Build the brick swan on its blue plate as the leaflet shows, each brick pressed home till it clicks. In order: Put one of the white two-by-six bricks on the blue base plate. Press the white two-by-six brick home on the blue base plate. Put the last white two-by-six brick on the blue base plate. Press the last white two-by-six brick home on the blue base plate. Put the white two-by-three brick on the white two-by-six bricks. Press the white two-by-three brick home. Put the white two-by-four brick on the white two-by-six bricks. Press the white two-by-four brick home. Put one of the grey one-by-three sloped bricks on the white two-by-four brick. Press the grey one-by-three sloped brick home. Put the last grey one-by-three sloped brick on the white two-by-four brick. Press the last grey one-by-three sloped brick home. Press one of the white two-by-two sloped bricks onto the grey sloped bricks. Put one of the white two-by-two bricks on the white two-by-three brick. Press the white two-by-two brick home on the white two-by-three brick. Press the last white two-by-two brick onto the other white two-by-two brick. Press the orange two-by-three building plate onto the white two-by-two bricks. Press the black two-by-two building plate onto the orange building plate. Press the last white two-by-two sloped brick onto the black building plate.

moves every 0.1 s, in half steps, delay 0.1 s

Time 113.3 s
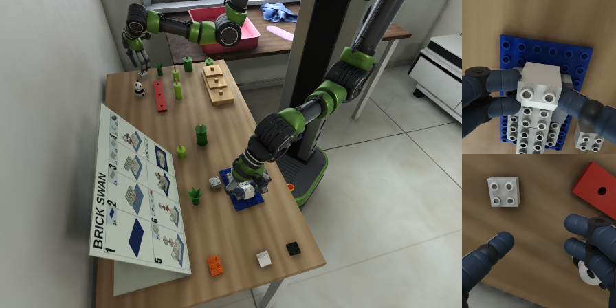C549 R401656513500600500578500438044t500469645i512530647m488530647e500614511 L516664355507600503408508461026t500521628i512478630m488479630e590611421

R485502579496518496500 L502494500t500503500i500498500m500497500
R488516567496516496500 L502486500t500504500i500497500m500496500
R495528540 L504472498t500506500i500494499m500494500
R500524514 L515450488500498500500t500506501i500494500
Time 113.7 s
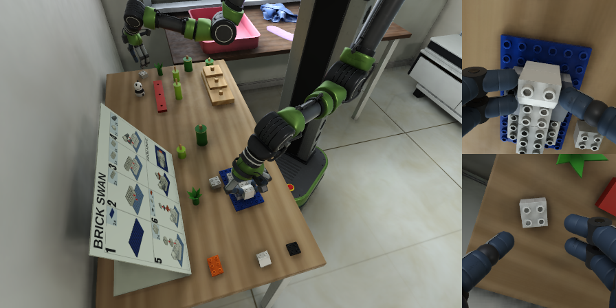C549 R398658524503600498572496431044t500469645i512530647m488530647e495613515 L516662355508600502408508461034t500526628i512475631m488474630e590611421

L533438472t500504501i500496500m500497501
L563448441500494502500m500498501
L590470414498490502500
L611492394498488502500
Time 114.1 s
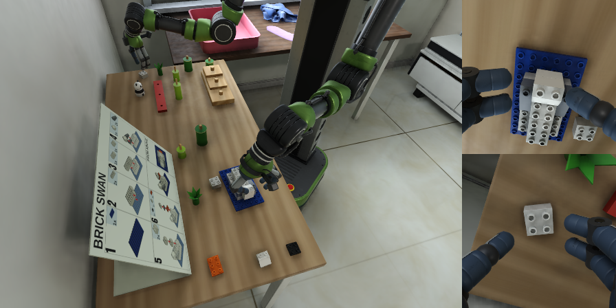C549 R398660525503600498572497431044t500469645i512530647m488530647e495613515 L524654347507600502410507458041t500530629i512471631m488471631e592611418

L620506387498486502500
L622518385498486504500
L620524385498484504500
L620526385498484504500
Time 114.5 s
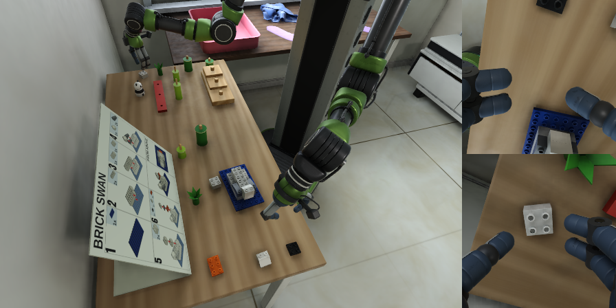C549 R398660525503600498572497431044t500469645i512530647m488530647e495613515 L544656328505600502413505450042t500530629i512471631m488471631e598609411

L620528385498484504500
L620528387498484504500
L617528389498486504500
L606524399498488502500
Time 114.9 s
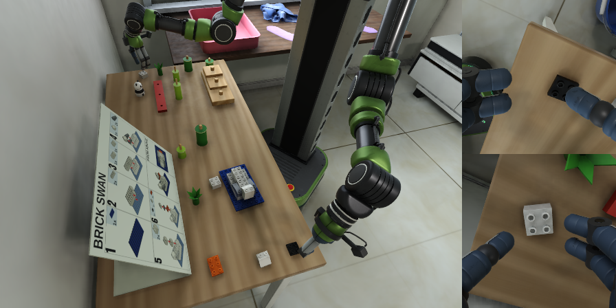C549 R398660525503600498572497431044t500469645i512530647m488530647e495613515 L564661308502600502418503443042t500530629i512471631m488471631e603605400

L590520414498490502500
L565514439
L545508461
L525504479
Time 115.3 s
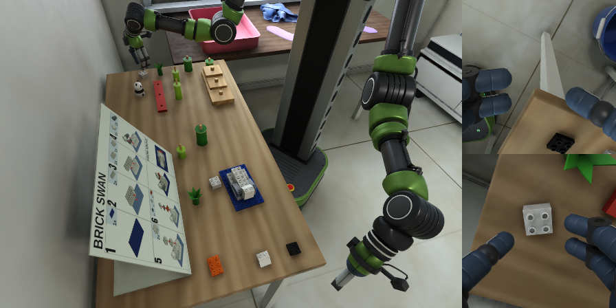C549 R398660525503600498572497431044t500469645i512530647m488530647e496613515 L576665296501600501421502439042t500530629i512471631m488471631e606598390

hold
hold
hold
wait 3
R500500502 L500498502
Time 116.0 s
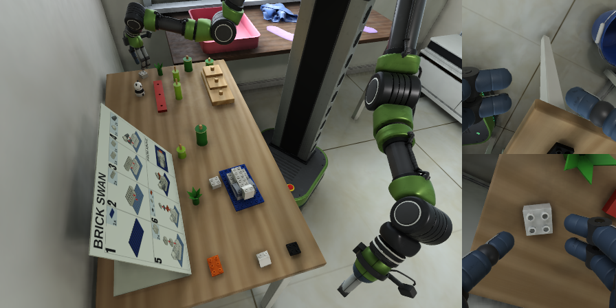C549 R398660525503600498572497431044t500469645i512530647m488530647e496613515 L578665294501600501421502439042t500530629i512471631m488471631e607598389

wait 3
R502514498498500502500
R500528496 L502498502
R502540498
R500542500
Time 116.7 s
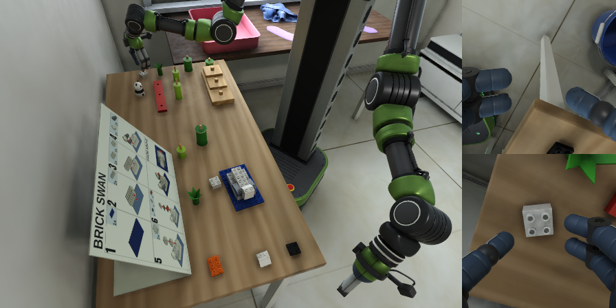C549 R398663524502600497572497431044t500469645i512530647m488530647e496613515 L578665295501600501421502439042t500530629i512471631m488471631e607598389

R502538500
R502532500
R502524500
R502520500
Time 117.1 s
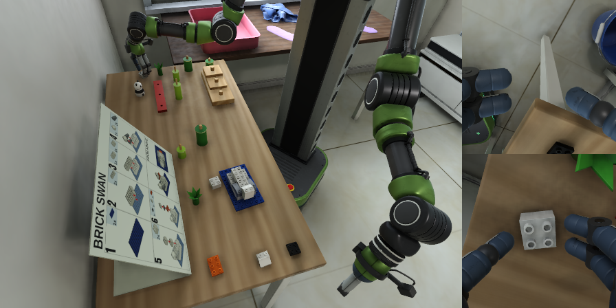C549 R398669524502600497572496431044t500469645i512530647m488530647e496613515 L578665295501600501421502439042t500530629i512471631m488471631e607598389

hold
hold
hold
hold
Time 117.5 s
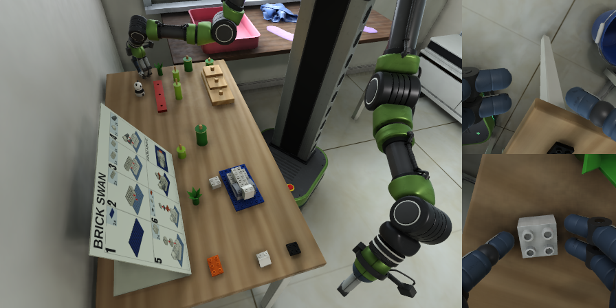C549 R398672524502600497572497431044t500469645i512530647m488530647e496613515 L578665295501600501421502439042t500530629i512471631m488471631e607598389

Rt500504500i500495500m500495500
hold
Rt500504500i500495500m500495500
Rt500504500i500495500m500495500
Rt500504500i500495500m500495500
Rt500504500i500495500m500495500
